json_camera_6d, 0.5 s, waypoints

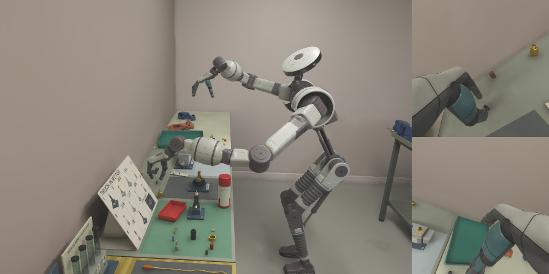R -21 -308 2346, -2 95 31, -96 -11 27, 119, tips 21 -14 152, 30 130 154, 6 130 155. L -283 227 1846, -8 95 31, 99 10 -3, 17, tips 21 -32 153, 23 -84 155, 8 -54 93. Base. Camera 834, 2 -95 -31
{"right": {"position": [-0.021, -0.308, 2.346], "rotation": [-0.292, 0.292, -0.911, -0.956, -0.106, 0.273], "gripper": 0.119, "thumb": [0.021, -0.014, 0.152], "index": [0.030, 0.130, 0.154], "middle": [0.006, 0.130, 0.155]}, "left": {"position": [-0.283, 0.227, 1.846], "rotation": [0.063, -0.304, 0.950, 0.994, 0.100, -0.035], "gripper": 0.017, "thumb": [0.021, -0.032, 0.153], "index": [0.023, -0.084, 0.155], "middle": [0.008, -0.054, 0.093]}, "base": [0.000, 0.000, 0.000]}

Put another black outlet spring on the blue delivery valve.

{"right": {"position": [-0.020, -0.308, 2.346], "rotation": [-0.292, 0.292, -0.911, -0.956, -0.106, 0.273], "gripper": 0.119, "thumb": [0.021, -0.014, 0.152], "index": [0.030, 0.130, 0.154], "middle": [0.006, 0.130, 0.155]}, "left": {"position": [-0.282, 0.248, 1.854], "rotation": [0.063, -0.304, 0.950, 0.994, 0.101, -0.034], "gripper": 0.017, "thumb": [0.021, -0.032, 0.154], "index": [0.023, -0.084, 0.155], "middle": [0.008, -0.054, 0.093]}, "base": [0.000, 0.000, 0.000]}
